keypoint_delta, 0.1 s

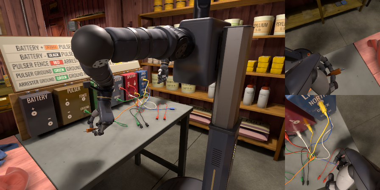R 113 277 1171, -33 48 -81, 4 87 50, 16, tips 17 25 106, 17 69 108, 7 43 74, -10 41 66, -22 39 59. L -216 350 589, -61 79 0, -63 -49 60, 1, tips 18 -34 106, 19 -56 108, 7 -45 63, -10 -43 56, -22 -42 51. Base. Camera 471, -1 31 95, 100 2 0

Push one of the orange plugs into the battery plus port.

R500500500499496498500504503t500500500i500501500m500500500r500500499l500500500 L497500493502502503496497507t502480488i504520487m500500500r500501500l500500500 B500500500
